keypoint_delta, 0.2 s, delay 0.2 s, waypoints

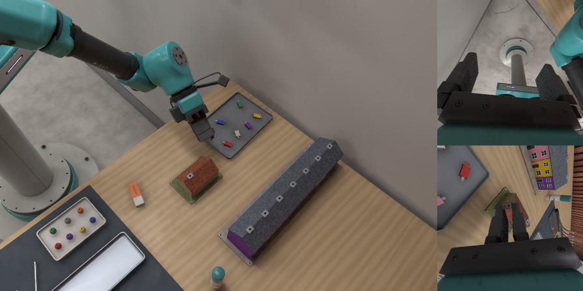R 0 663 462, 48 66 -58, 24 -74 -63, 11. L -85 411 739, 0 100 0, -25 0 -97, 94. Camera 756, 4 84 54, 100 -5 0

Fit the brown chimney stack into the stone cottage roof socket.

R493490480499500500485519507 L500500500
